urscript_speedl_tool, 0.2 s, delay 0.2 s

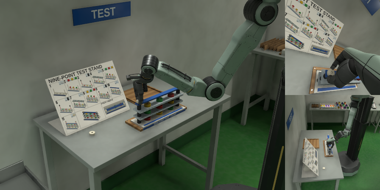R -15 708 1441, 1 100 0, -26 0 97, 11, tips 19 35 148, 22 76 150, 9 54 76, -14 52 67. Base. Camera 863, 0 43 90, 100 0 0

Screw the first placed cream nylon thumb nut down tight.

speedl(in_tool([0.000, 0.000, 0.000, 0.00, 0.00, 0.00]), a=5)
rq_move(235)
set_thumb([-0.050, -0.117, 0.036])
set_index([-0.013, 0.098, 0.034])
set_middle([0.000, 0.000, 0.000])
set_ring([0.000, 0.000, 0.000])
set_base([0.000, 0.000, 0.00])
